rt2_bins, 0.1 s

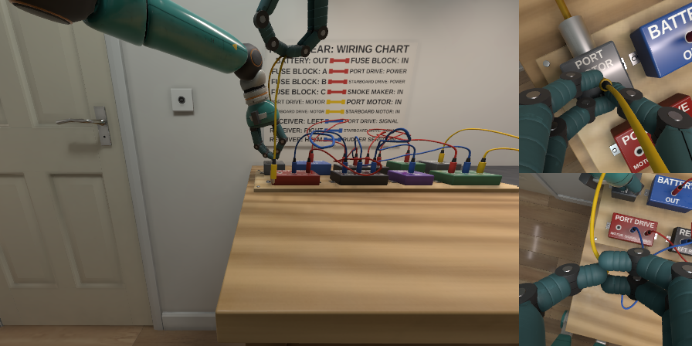R 520 -44 251, 40 14 -91, 27 -96 -3, 0, tips 0 -8 129, 12 3 130, -12 3 130. L 687 -39 67, 24 -29 -92, -47 -87 15, 0, tips 0 8 145, 12 -10 146, -12 3 143. Base. Head 0 13. Camera 190 0 123, 98 0 -22, 0 -100 0

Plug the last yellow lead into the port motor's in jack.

0 128 128 128 128 128 128 255 128 128 128 128 128 128 128 128 128 128 128 127 128 128 128 255 128 128 128 128 128 128 128 128 128 128 128 128 128 128
